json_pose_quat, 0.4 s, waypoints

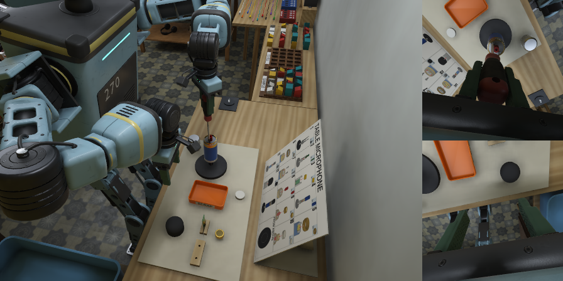R 335 -220 251, 0 -1 -100, 3 -100 1, 74. L 390 -6 329, 1 -1 -100, -67 74 -1, 31. Base. Camera 582 -687 889, -18 68 -71, 97 24 -2
{"right": {"position": [0.335, -0.220, 0.251], "rotation": [0.005, 1.000, 0.013, -0.001], "gripper": 0.074}, "left": {"position": [0.390, -0.006, 0.329], "rotation": [0.005, -0.362, 0.932, -0.005], "gripper": 0.031}, "base": [0.000, 0.000, 0.000]}

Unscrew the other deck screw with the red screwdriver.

{"right": {"position": [0.335, -0.220, 0.252]}, "left": {"position": [0.391, -0.005, 0.329], "rotation": [0.008, 0.076, 0.997, -0.003], "gripper": 0.000}}
